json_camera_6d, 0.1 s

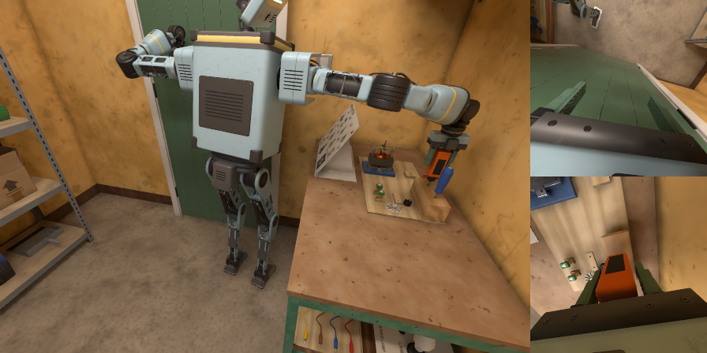R 648 -49 915, -1 85 53, 97 14 -20, 56. L -466 -577 1385, -1 85 53, -98 -11 16, 110. Base. Camera 602, 1 -85 -52
{"right": {"position": [0.648, -0.049, 0.915], "rotation": [0.245, -0.508, 0.826, 0.970, 0.138, -0.202], "gripper": 0.056}, "left": {"position": [-0.466, -0.577, 1.385], "rotation": [-0.194, 0.517, -0.833, -0.981, -0.112, 0.159], "gripper": 0.110}, "base": [0.000, 0.000, 0.000]}

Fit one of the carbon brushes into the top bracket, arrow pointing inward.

{"right": {"position": [0.648, -0.050, 0.914], "rotation": [0.244, -0.507, 0.826, 0.970, 0.138, -0.202], "gripper": 0.056}, "left": {"position": [-0.466, -0.577, 1.385], "rotation": [-0.194, 0.517, -0.833, -0.981, -0.112, 0.159], "gripper": 0.110}, "base": [0.000, 0.000, 0.000]}
